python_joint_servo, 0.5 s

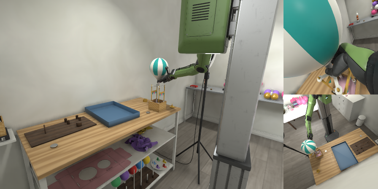R joints 6 47 60 -17 124, 545 -626 290, 85 9 -52, 9 -100 -2, 27, tips 16 24 124, 25 65 127, 6 66 125, -10 43 56. Torso joints 939. Base. Camera -93 656 521, 53 -81 -25, -83 -55 1
arm.servo_j([0.097, 0.817, 1.046, -0.289, 2.166])
arm.gripper.move(0.027)
arm.move_thumb(0.016, 0.024, 0.124)
arm.move_index(0.025, 0.065, 0.127)
arm.move_middle(0.006, 0.066, 0.125)
arm.move_ring(-0.010, 0.043, 0.056)
torso.move(0.939)
base.move(0.000, 0.000, 0.000)

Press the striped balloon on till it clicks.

arm.servo_j([-0.103, 0.929, 1.218, -0.373, 2.337])
arm.gripper.move(0.049)
arm.move_thumb(0.015, 0.015, 0.125)
arm.move_index(0.024, 0.079, 0.126)
arm.move_middle(0.006, 0.079, 0.125)
arm.move_ring(-0.010, 0.040, 0.065)
